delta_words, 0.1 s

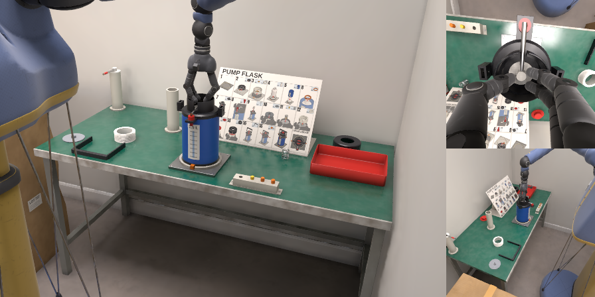R -71 561 1635, -1 100 1, -95 -2 32, 19, tips 0 -21 176, 15 20 178, -15 20 178. Base. Camera 846, 1 43 90, 100 -2 0

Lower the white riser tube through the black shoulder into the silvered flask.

R up 26 near 1 tipaway 0 open 1t500500500i500500500m500501500 B500500500
